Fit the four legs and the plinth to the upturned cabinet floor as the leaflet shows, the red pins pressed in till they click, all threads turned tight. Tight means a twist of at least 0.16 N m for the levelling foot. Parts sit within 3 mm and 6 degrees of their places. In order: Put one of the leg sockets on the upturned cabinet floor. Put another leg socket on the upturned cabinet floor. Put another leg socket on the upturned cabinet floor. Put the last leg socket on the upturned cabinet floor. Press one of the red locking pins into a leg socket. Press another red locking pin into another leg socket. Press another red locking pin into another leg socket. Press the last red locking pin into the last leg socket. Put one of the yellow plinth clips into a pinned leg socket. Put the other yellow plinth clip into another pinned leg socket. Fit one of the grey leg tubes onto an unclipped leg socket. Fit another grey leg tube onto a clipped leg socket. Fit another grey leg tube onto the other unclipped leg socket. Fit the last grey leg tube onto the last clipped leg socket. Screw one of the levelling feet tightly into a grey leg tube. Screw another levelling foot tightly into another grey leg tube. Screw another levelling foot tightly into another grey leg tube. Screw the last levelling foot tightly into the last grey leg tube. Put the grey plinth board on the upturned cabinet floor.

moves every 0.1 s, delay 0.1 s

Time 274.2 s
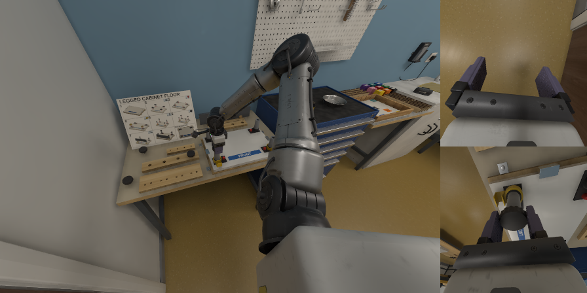C544 R496634378500600500481500598046e552531362 L514779132527584454404518477094e493663180 E415544

R500500501501560500500
R500500501501561499500e483488495
R500500501500560499500
R500500501500560500500
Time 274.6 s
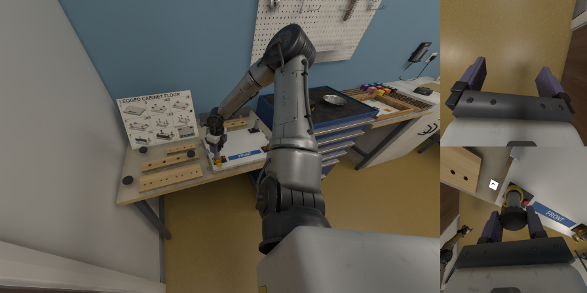C544 R496634378500600500572500569046e544525359 L514779132527584454404518477094e493663180 E415544

R500500501501560500500
R500500501501561499500
R500500501500561499500
R501500501500560500500
